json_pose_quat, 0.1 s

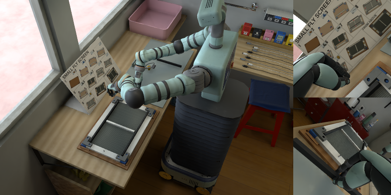R 419 95 84, -1 1 -100, -4 100 1, 5, tips 12 29 104, 18 46 106, 3 47 105. L 518 245 128, 9 0 -100, -100 1 -9, 0, tips 12 -35 104, 18 -42 105, 4 -41 105. Base. Camera -138 1191 1384, 28 -60 -75, -91 -42 0
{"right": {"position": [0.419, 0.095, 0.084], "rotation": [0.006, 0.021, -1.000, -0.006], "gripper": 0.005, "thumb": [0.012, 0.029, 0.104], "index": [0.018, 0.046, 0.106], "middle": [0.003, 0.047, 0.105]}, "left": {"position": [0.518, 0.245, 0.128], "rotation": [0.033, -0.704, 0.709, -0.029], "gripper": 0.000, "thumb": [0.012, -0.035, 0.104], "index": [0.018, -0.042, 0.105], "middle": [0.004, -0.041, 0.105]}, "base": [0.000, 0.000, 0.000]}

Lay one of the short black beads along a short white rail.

{"right": {"position": [0.419, 0.098, 0.084], "rotation": [0.007, 0.021, -1.000, -0.003], "gripper": 0.000, "thumb": [0.014, 0.045, 0.099], "index": [0.017, 0.033, 0.101], "middle": [0.003, 0.042, 0.103]}, "left": {"position": [0.518, 0.248, 0.127], "rotation": [0.032, -0.704, 0.709, -0.030], "thumb": [0.013, -0.038, 0.103], "index": [0.018, -0.039, 0.104], "middle": [0.004, -0.040, 0.105]}, "base": [0.002, 0.038, 0.000]}
